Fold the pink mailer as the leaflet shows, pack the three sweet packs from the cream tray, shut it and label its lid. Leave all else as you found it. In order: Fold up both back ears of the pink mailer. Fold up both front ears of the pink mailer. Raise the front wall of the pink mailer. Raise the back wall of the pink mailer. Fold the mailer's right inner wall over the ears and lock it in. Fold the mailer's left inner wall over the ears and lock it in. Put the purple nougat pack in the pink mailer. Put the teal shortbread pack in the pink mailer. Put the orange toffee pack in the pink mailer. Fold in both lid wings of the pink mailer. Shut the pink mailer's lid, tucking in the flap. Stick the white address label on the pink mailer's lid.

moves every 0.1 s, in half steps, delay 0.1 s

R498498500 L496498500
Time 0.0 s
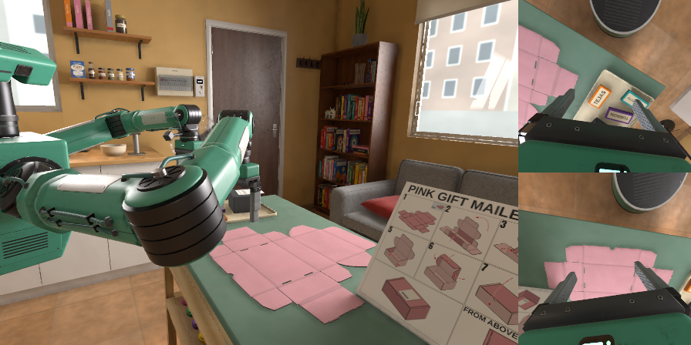C512 R488560423500600500426501567110e477527335 L441557509500600500426500567110e360512554

B501500497
L498498500 B504500488
B508500477
B511500465
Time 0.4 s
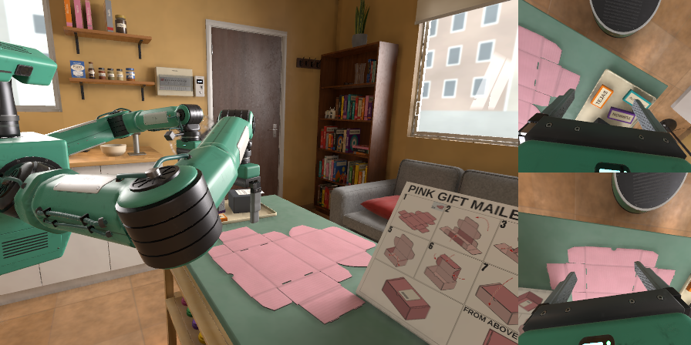C512 R489560420500600500427501569110e476527333 L444556507500600500428500569110e362512554

B515500455
B518500445
B520500438
B522500432
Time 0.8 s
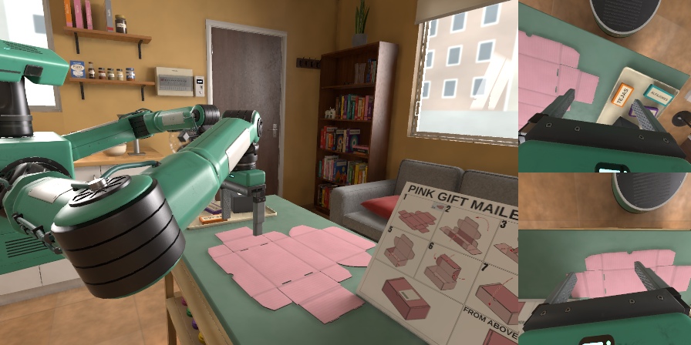C512 R492560403500600499439501579110e468527320 L461557496499600500439500579110e384512554

B524500427
B525499424
B525499424
B525499425
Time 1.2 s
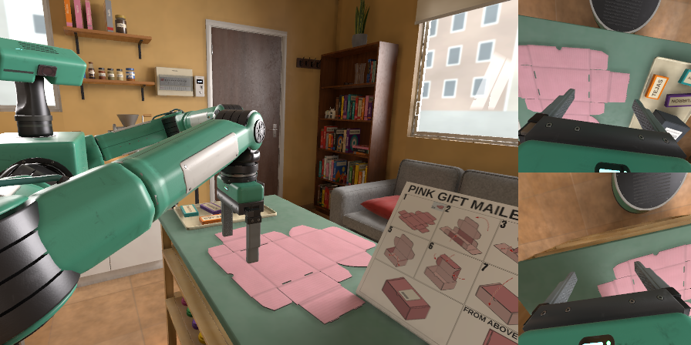C512 R492560376500600500458500591110e450527301 L482557473499600500458500591110e420512547

B523499427
B522500431
B520500439
R496496504 B517500447
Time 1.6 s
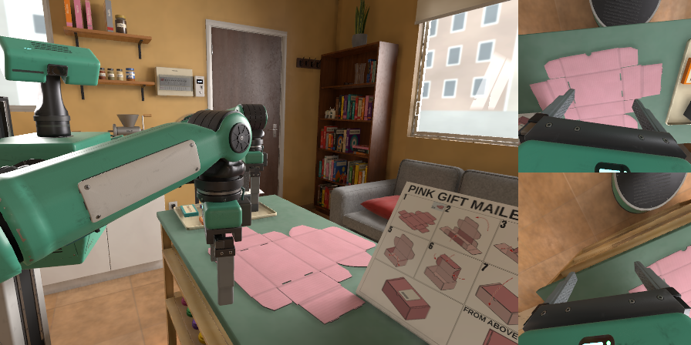C512 R486560350500600500478500598110e428527286 L497557448500600501479499598110e453512533

B514500456
B511500466
B508500477
B504500489
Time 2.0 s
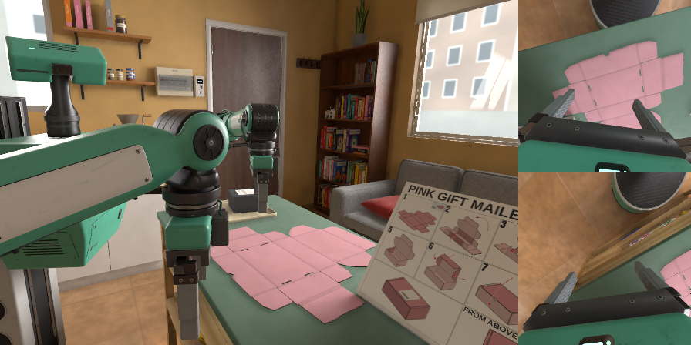C512 R480560337500600500491500600110e413527280 L503557432500600501491499600110e472512521

hold
hold
hold
hold
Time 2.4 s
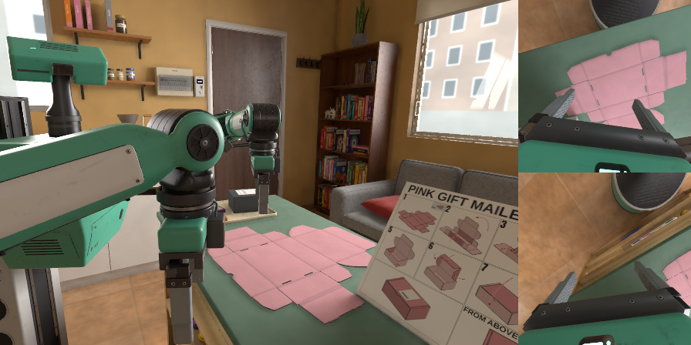C512 R479560336500600499492501600110e411527279 L504556431500600500492500600110e475512519

hold
R498494502 L498494502
R498486502e502486500 L498486504e500490498
R498476502e502474500 L498476502e502478498
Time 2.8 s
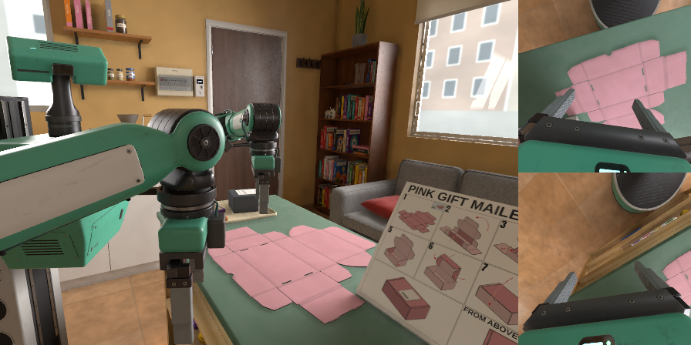C512 R480560336500600499492500600110e411527279 L504556431500600500492500600110e475512519

R496466502e502466500 L498466502e502470498
R496458502e502458500 L496460502e500462496
R498450502e504454502 L496452502e500458496
R498444502e504452502 L498446502e500456496
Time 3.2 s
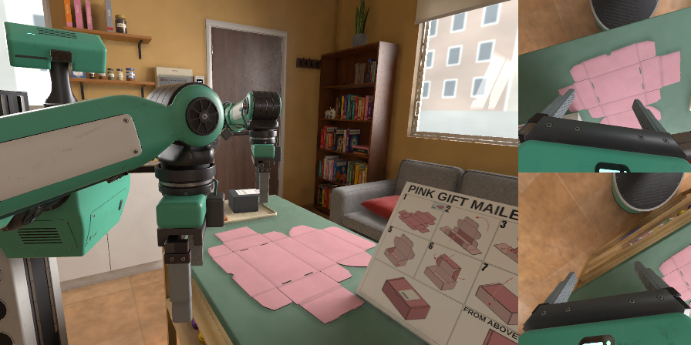C512 R480552336500600499492501600110e411520279 L504548431500600500492500600110e475505519

R498448502e504454502 L498448502e500456496
R498454502e504456500 L498454502e500460496
R498462502e502460500 L498460502e502464498
R498458502e502456500 L498458502e502460498
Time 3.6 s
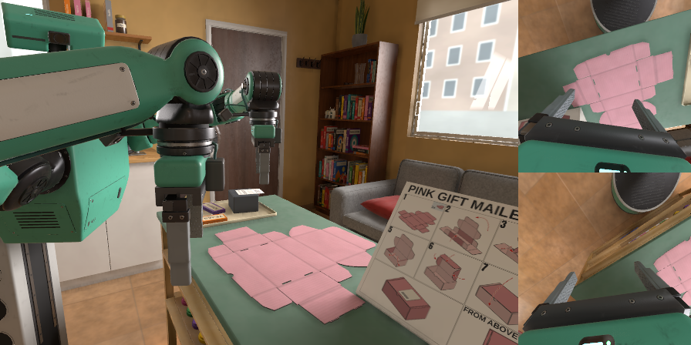C512 R480541336500600499492501600110e411510279 L504537431500600500492500600110e474495519

R498454502e502454500 L498454502e500456498
R496452502e502454500 L498454504e500458498
R496458502e502456500 L498458504e502462498
R498454504e502454500 L498456502e500460496
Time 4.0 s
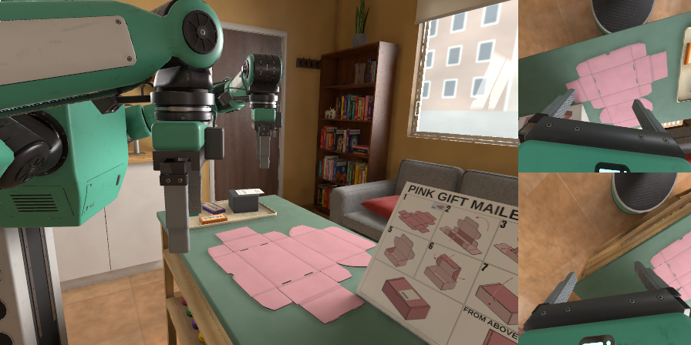C512 R480531336500600499492501600110e411500279 L504528431500600500492500600110e474485519

R498460502e504460500 L498460502e500462496
R498460502e502460500 L496460502e502464496
R498456502e502456500 L496456502e502462496
R498454502e502454500 L498456502e500460496
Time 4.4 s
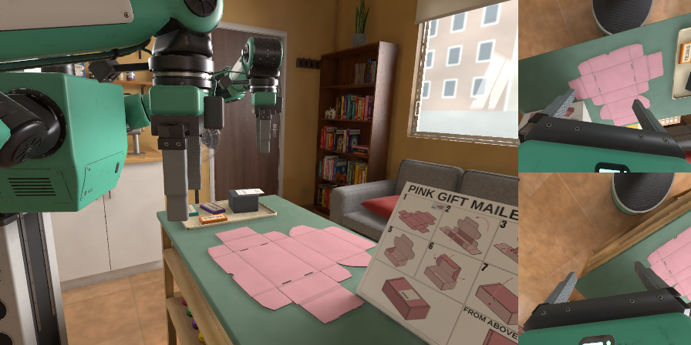C512 R480523336500600500492500600110e411492279 L504519431500600500492500600110e474477519

R496458502e502460500 L498460502e500462496
R498460504e504462500 L498460502e500464496
R498464502e504462500 L498462502e502466496
R498458502e502458500 L498460502e502462498
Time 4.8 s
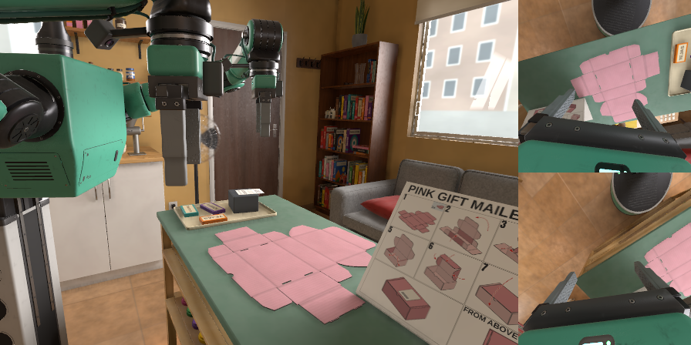C512 R480514336500600499492501600110e411483279 L504510431500600500492500600110e474468519

R496456502e502454500 L496458504e502460498
R496464502e500456500 L496464504e502462498
R498474504e500466500 L498474502e502472498
R498484504e502480500 L498484502e502486496
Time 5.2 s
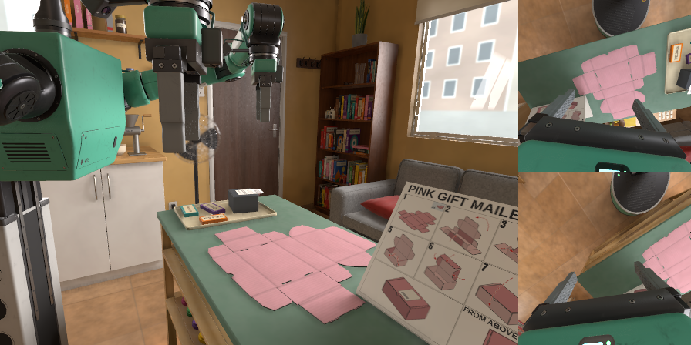C512 R479506336500600500492500600110e411474279 L504502431500600500492500600110e475459519

R498492502
hold
hold
hold
hold
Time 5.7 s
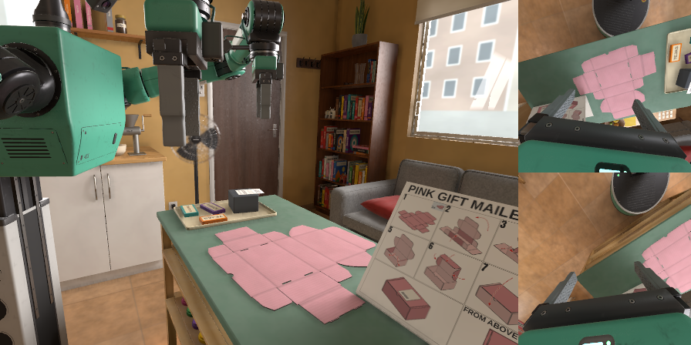C512 R480505336500600500492500600110e411472279 L504501431500600500492500600110e475457519

L494498500498498502500
L490502493494494504500
L487506485492490505500e502506496
L481508479487486509500e502504496
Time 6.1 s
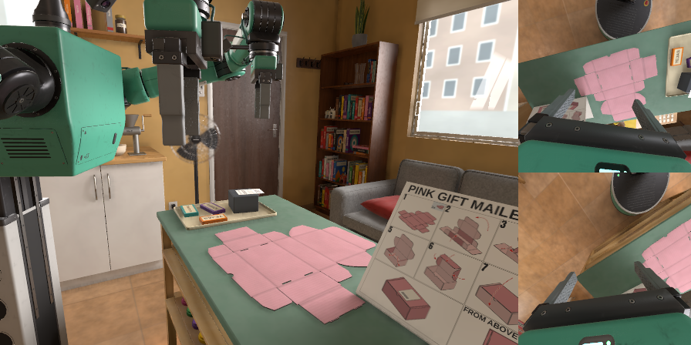C512 R480505336500600499492500600110e411472279 L503502429498600497489502599110e475458519

L476508470483480513500e502508498
L472508464481474519500e502512502
L467506456476470523500e504516500
L463504449474464528500e504518504
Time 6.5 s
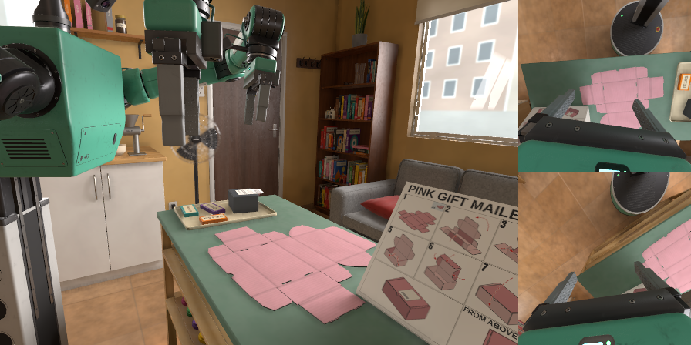C512 R480505336500600499492501600110e411472279 L498504422488598484472512595110e475459520

L459500445474458534500e504520504
L458494441473454540500e504520504
L458486439475450548500e504522504
L462478437476444557500e504526506
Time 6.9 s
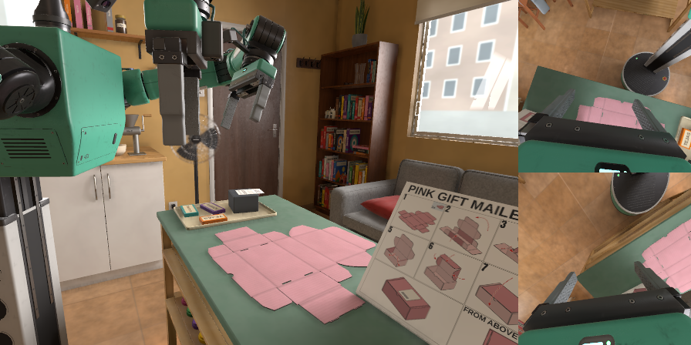C512 R480505336500600499492501600110e411472279 L489504409471586459438516577110e476462521

R498498502 L468470436476440565500e506530502
L476462436479438573500e503532508
L486456441481436581500e503532508
L500452444484434589500e504534506
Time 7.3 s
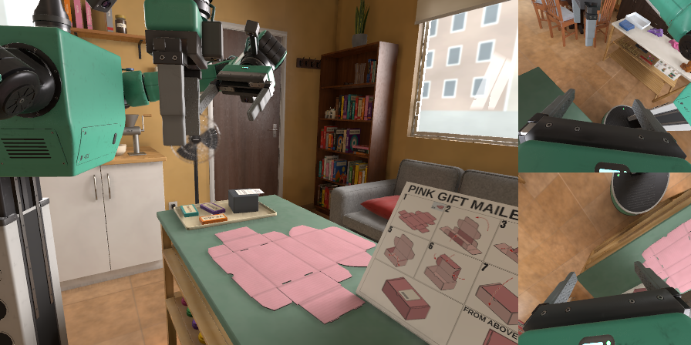C512 R480505336500600500492500600110e411472279 L484497394459559430409485540110e477467522

L515452451488434597500e504534504
L531456458489436606500e504538504
L548464469489438612500e501534508
L564476478490438618500e502538506
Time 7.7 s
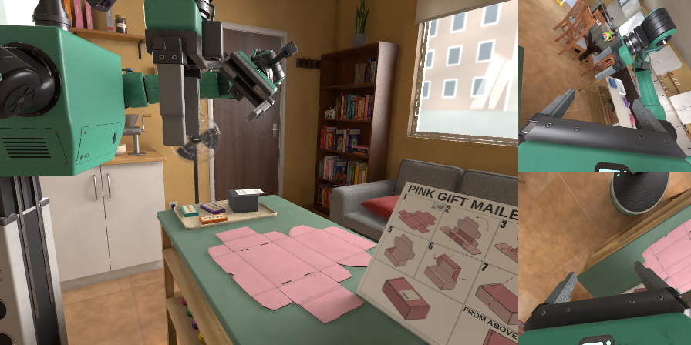C512 R480505336500600500492500600110e411471279 L489488383469523408437423502110e477474523

L577492489492440622500e502540504
L584510499490442626500
L586532510490442626500
L585556520490444626500
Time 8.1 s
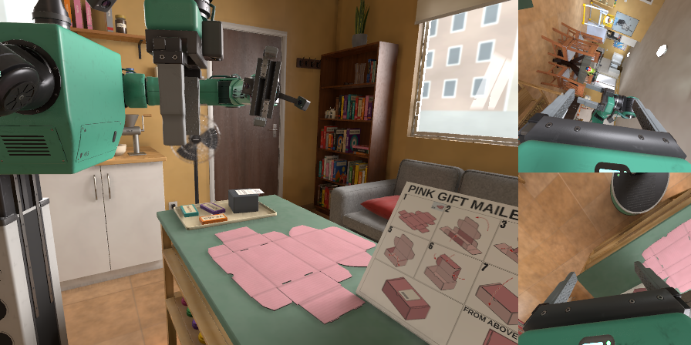C512 R480505336500600500492500600110e411471279 L507488381504503400528404498110e477481525

L578574531490444626500
L568594538488442623500e498532506
L553608546488440619500
L537620554490440616500e498528502
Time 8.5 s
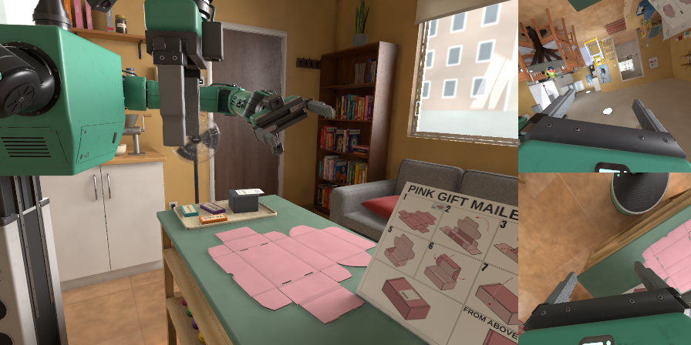C512 R480505336500600499492500600110e411471279 L523507388539517409589467532110e476488527

L518626559493440610500e495524508
L500632566495436604500e496526506
L483634571500434598500e496524506
L473634580506434593500e496524504
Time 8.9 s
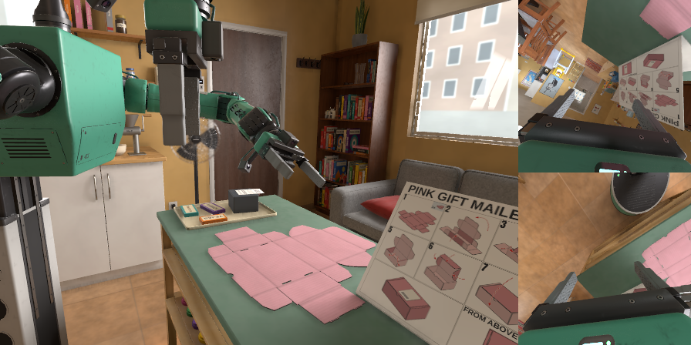C512 R480505336500600499492501600110e411472279 L526536401549552430561537570110e475496529

L466628590512434585500e493526508
L466616598517438573500e493524508
L467606602522444562500
L471592604525452552500
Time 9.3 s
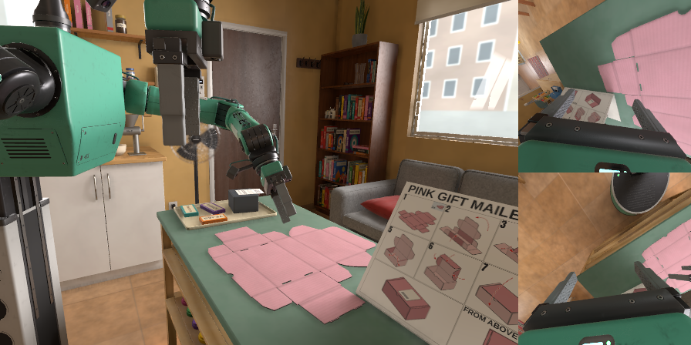C512 R480505336500600500492500600110e411472279 L520563421535584459492546588110e474501532

L477580605527460542500
L485568603528468534500
L490558598526476530500e489524511
L492546588523482524500
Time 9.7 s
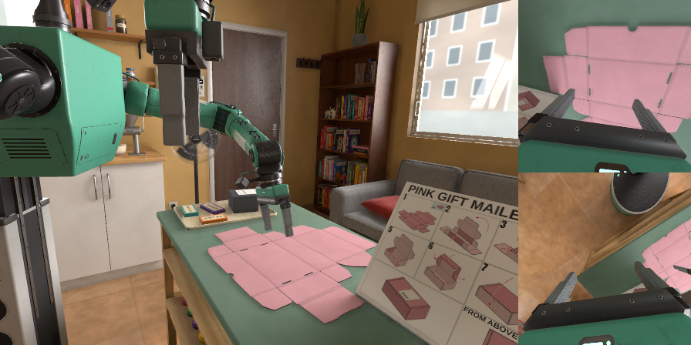C512 R480505336500600499492501600110e411472279 L516581443515598485456520587110e471506535

L493536576519486519500
L492526560515490515500
L493516540509494511500
L497508522506498504500
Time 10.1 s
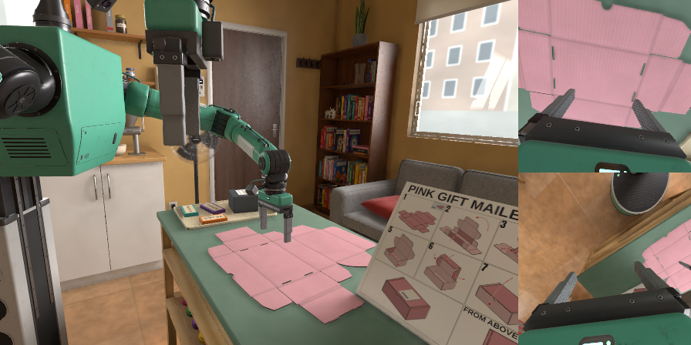C512 R480505336500600499492501600110e411472279 L514588458501600498446502584110e469509538

L497502510
L498498502500500500500
hold
hold
hold
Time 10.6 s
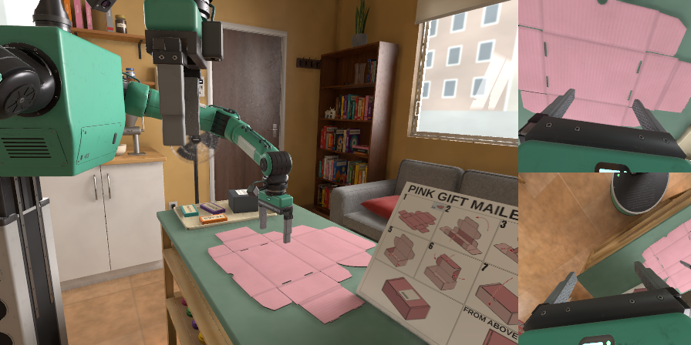C512 R480505336500600499492500600110e411472279 L514589460500600500445500584110e469509539

hold
hold
L496496502
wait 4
R499498508502502500500
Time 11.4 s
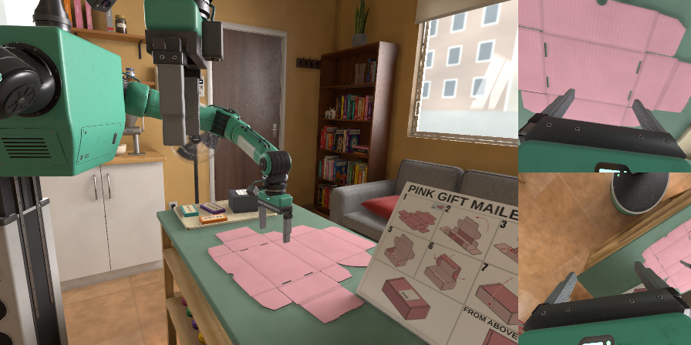C512 R480505336500600499492501600110e411472279 L514589460500600500446500584110e469509539

R501502516504504500500
R504504524508508501500
R508506533512512501500
R511508543514516503500
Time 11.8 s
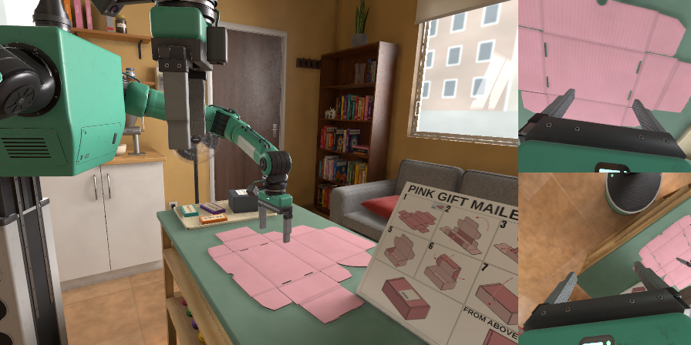C512 R481506340500600504496496600110e412471279 L514589460500600500446500584110e469509539

R513510553518520505500
R516512561520524505500
R518514569524528508500
R519514579527534510500e533472516
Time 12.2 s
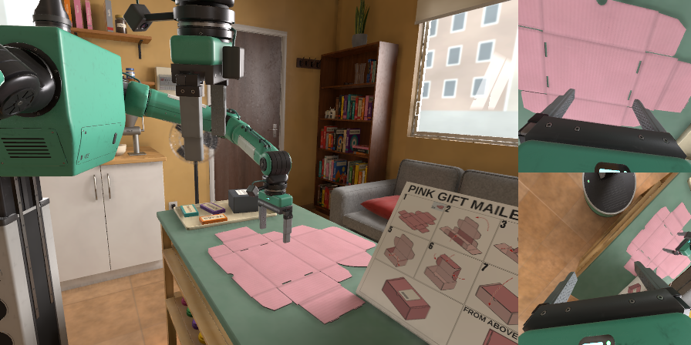C512 R485509351497598518513483598110e416467281 L514589460500600500446500584110e469509539

R520514588529538514500
R524512594531544518500
R528514598532550524500e549480523
R529514602534554528500e552480527
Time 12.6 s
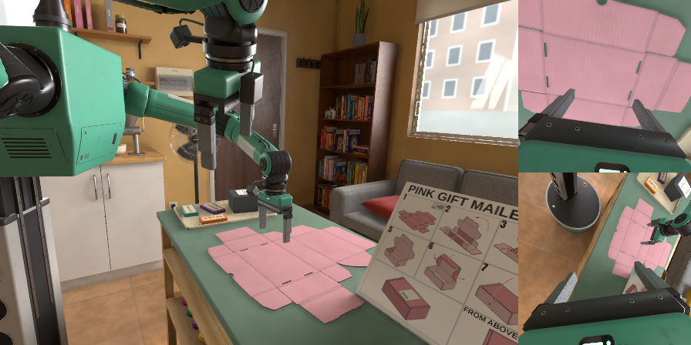C512 R490512371494591541545466583110e424462285 L514589460500600500446500584110e469509539

R533514604536560534500e554482530
R539514605535566540500e560486534
R547516603535570544500e564492538
R553522602535574550500e566496540
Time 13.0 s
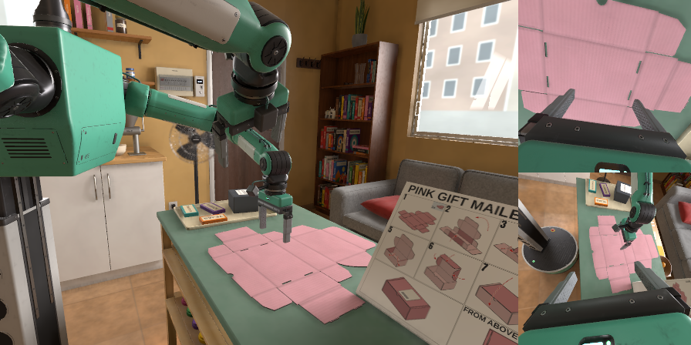C512 R498516393495576565585468543110e436458291 L514589460500600500446500584110e469509539

R560526596535578554500e567502544
R566530589534582558500e567508546
R573530575536586562500e563514546
R582530563540590565500e559520544 L498498502
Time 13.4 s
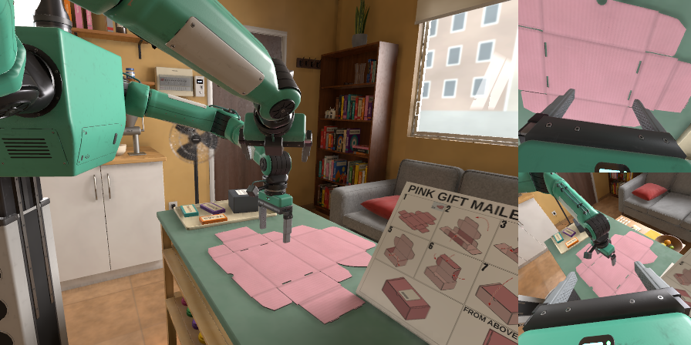C512 R513522413511558581598507482110e450458301 L514589460500600500446500584110e469509539

R589526548542594565500
R594518528546598565500
R598510504550602565500
R593508480552602564500
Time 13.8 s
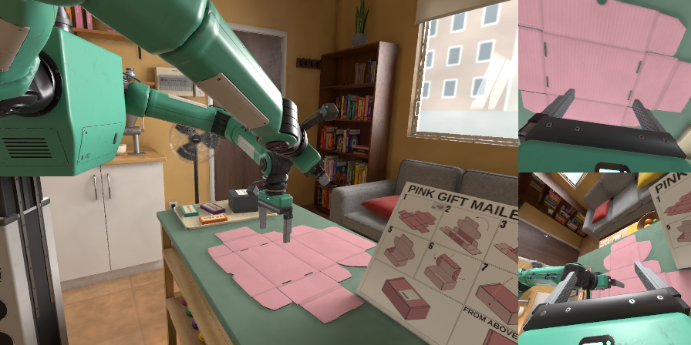C512 R533527422543544579548562438110e461461310 L514589460500600500446500584110e469509539

R583508459550600561500e519528513
R566514444548596559500e515526511
R546524437544594557500e515522513
R524534433540592557500e513522511
